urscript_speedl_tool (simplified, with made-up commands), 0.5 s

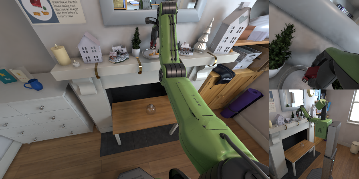R 126 227 675, -1 99 16, 2 -16 99, 20, tips 15 28 124, 24 63 125, 6 62 125, -10 43 56. Base. Head -14 45. Camera 1067, 0 70 71, 100 0 0

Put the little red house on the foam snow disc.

speedl(in_tool([0.000, -0.004, 0.052, 0.00, 0.00, 0.03]), a=5)
rq_move(243)
set_thumb([0.000, 0.000, 0.000])
set_index([0.000, 0.000, 0.000])
set_middle([0.000, 0.000, 0.000])
set_ring([0.000, 0.000, 0.000])
set_base([0.000, 0.000, 0.000])
set_head([0.00, 0.00])
